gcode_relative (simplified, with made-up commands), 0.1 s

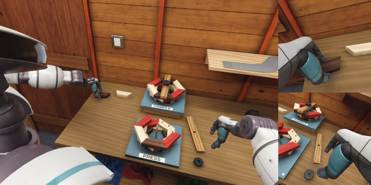R 645 -314 181, -11 23 -97, 91 42 0, 39, tips 22 17 153, 21 99 154, 8 54 93. L 667 510 31, 20 -28 -94, -81 -58 0, 27, tips 22 -25 153, 22 -91 155, 9 -54 93. Base. Camera 3 -376 839, 63 49 -60, 62 -78 1

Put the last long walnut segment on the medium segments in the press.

T1 G91 G1 X0.0 Y0.0 Z0.0 A0.0 B0.0 C0.0 S39.2
T2 G91 G1 X0.3 Y-1.4 Z-0.1 A0.0 B0.0 C0.0 S28.6
